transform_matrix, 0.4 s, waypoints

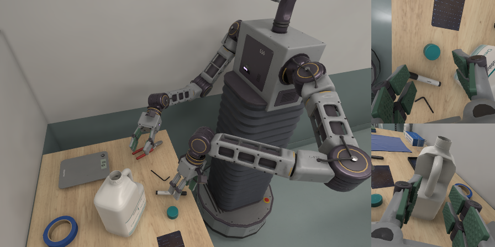R 683 161 223, 54 77 -35, 82 -58 0, 46. L 567 349 154, 30 6 -95, 87 40 30, 70. Camera 727 791 882, -26 -71 -65, -95 33 3
right matrix: 0.198 0.818 0.541 0.683 0.283 -0.576 0.767 0.161 0.938 0.001 -0.345 0.223; gripper: 0.046
left matrix: -0.397 0.868 0.300 0.567 0.915 0.399 0.058 0.349 -0.069 0.297 -0.952 0.154; gripper: 0.070

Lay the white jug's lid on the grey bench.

right matrix: 0.196 0.819 0.539 0.684 0.282 -0.574 0.769 0.162 0.939 0.002 -0.343 0.223
left matrix: -0.397 0.869 0.295 0.568 0.915 0.399 0.056 0.350 -0.069 0.292 -0.954 0.153
